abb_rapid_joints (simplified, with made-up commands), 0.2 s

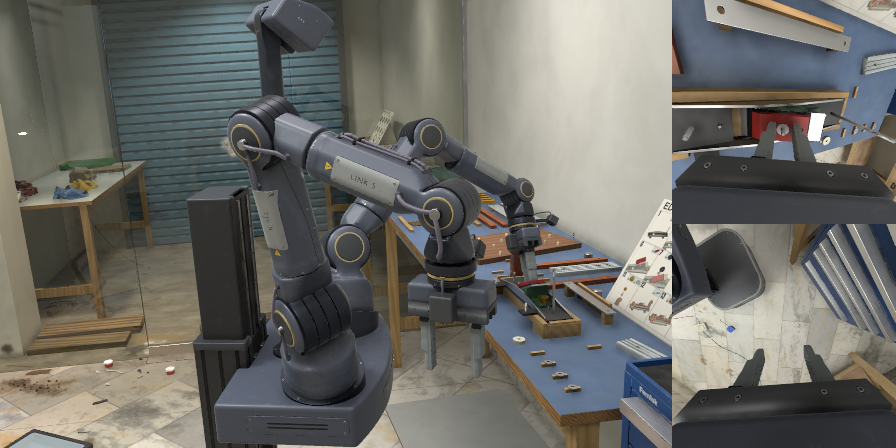R joints 49 -9 22 108 -16 71 -93, 300 -398 1088, 1 -1 -100, 94 -34 1, 55. L joints 21 36 -12 77 15 65 -24, 512 380 947, 11 -41 -91, 22 -88 42, 23. Torso joints 532. Base. Camera 286 -1227 1499, -16 96 -24, 99 15 -6
T_ROB_R: MoveAbsJ [48.8,-9.0,21.6,108.1,-15.6,70.9,-93.3], v10, fine, tool0;
T_ROB_R: g_MoveTo 55.4;
T_ROB_L: MoveAbsJ [20.8,35.9,-12.2,77.2,15.4,64.8,-23.7], v10, fine, tool0;
T_ROB_L: g_MoveTo 22.8;
Set_torso [532.4];
Set_base [0.0,0.0,0.0];

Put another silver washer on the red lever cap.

T_ROB_L: MoveAbsJ [20.8,35.8,-12.2,77.1,15.5,65.0,-23.7], v10, fine, tool0;
Set_base [0.2,0.0,0.0];
